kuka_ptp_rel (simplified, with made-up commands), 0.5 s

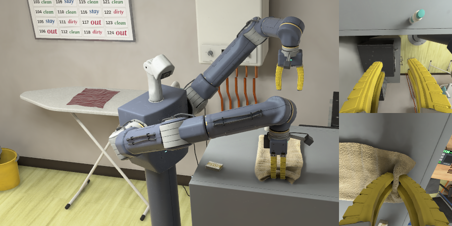R joints 120 19 -106 53 -110 128 -38, 713 -197 11, 0 0 -100, 42 -91 0, 7. L joints 145 28 -119 78 -91 128 112, 545 219 132, 0 0 -100, -90 -43 0, 60. Camera 1333 -1443 946, -58 68 -44, 78 62 -8

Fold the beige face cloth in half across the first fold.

R: PTP_REL {A1 5.24, A2 -6.02, A3 -3.23, A4 -7.03, A5 1.33, A6 6.92, A7 -5.70}
R: GRIP(5.1)
L: GRIP(59.1)
